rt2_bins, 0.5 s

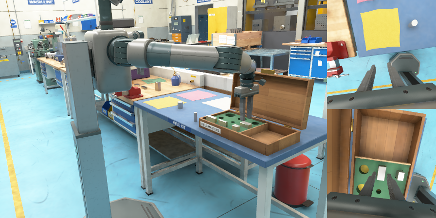R 639 -354 92, 0 0 -100, -99 -14 0, 38. L 360 439 248, 0 0 -100, 15 -99 0, 41. Base. Camera -264 -1387 566, 38 88 -30, 91 -41 -5

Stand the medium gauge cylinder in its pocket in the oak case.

0 116 194 150 128 128 128 180 128 128 128 128 128 128 174 128 128 128
